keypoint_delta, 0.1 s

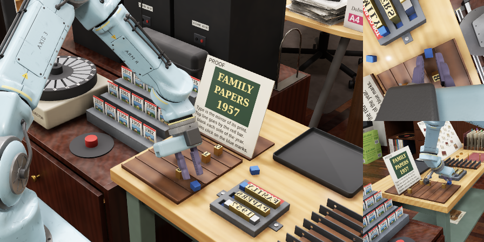R 29 731 970, 29 82 -49, -87 0 -50, 23. Base. Camera 769, 0 53 85, 100 1 0

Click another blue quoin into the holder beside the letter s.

R500510500 B500500500
